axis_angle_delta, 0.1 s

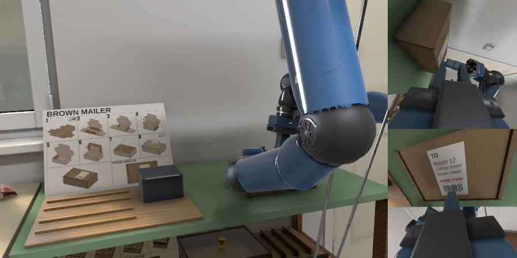R 452 1 109, -2 22 -98, -1 -98 -22, 0. L 403 84 120, 77 -63 -9, 11 0 99, 30. Base. Camera -428 517 376, 95 -27 -17, -28 -96 -4

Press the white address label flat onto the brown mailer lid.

right position: 1.5 -4.7 2.9; rotation: 0.30 -0.92 -0.26 9.5; gripper: 4.0
left position: -0.4 0.8 1.8; rotation: -0.76 0.09 0.64 0.1; gripper: 5.0
base: 0.0 0.0 0.0
